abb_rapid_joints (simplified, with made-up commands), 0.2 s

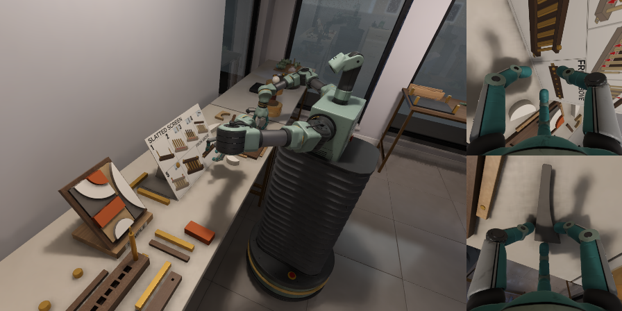R joints 95 44 -112 106 -116 84 -66, 478 -230 31, 0 0 -100, 24 -97 0, 38, tips 0 -27 147, 24 13 147, -24 13 147. L joints 106 61 -120 140 74 -91 -41, 460 297 114, 56 11 -82, 73 40 55, 47, tips 0 31 146, 27 -16 146, -27 -16 146. Torso joints 323. Base. Camera -120 1146 827, 40 -72 -57, -83 -54 11
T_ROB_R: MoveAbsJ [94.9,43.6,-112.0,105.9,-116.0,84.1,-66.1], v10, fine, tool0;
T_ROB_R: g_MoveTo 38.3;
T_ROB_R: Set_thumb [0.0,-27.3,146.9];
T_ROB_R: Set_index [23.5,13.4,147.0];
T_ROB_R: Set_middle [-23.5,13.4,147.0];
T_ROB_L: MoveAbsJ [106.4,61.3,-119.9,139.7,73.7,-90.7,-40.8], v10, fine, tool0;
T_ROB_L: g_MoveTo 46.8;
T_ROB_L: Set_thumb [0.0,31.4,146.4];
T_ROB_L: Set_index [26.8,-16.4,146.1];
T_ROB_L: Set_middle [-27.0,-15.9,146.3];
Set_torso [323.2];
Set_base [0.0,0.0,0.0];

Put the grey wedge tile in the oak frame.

T_ROB_R: MoveAbsJ [94.0,43.5,-112.2,105.5,-116.6,83.3,-65.7], v40, fine, tool0;
T_ROB_R: g_MoveTo 20.3;
T_ROB_R: Set_thumb [0.0,-21.3,146.9];
T_ROB_R: Set_index [18.5,10.4,147.0];
T_ROB_R: Set_middle [-18.5,10.4,147.0];
T_ROB_L: g_MoveTo 46.9;
T_ROB_L: Set_thumb [0.0,30.9,146.3];
T_ROB_L: Set_index [26.8,-16.3,146.2];
T_ROB_L: Set_middle [-26.5,-15.6,145.9];
Set_base [0.1,0.0,0.0];
